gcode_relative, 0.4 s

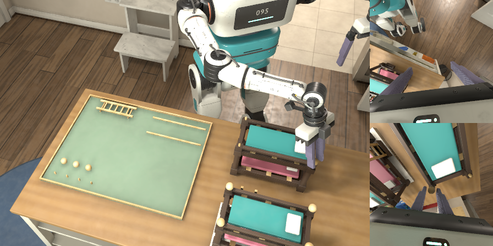R 654 -6 205, 32 12 -94, -36 93 0, 33. L 380 280 333, 0 0 -100, 0 100 0, 128. Base. Camera 1118 -606 1235, -57 19 -80, 31 95 0

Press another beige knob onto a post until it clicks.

T1 G91 G1 X-12.1 Y-27.5 Z33.7 A0.1 B0.6 C-3.3 S32.8
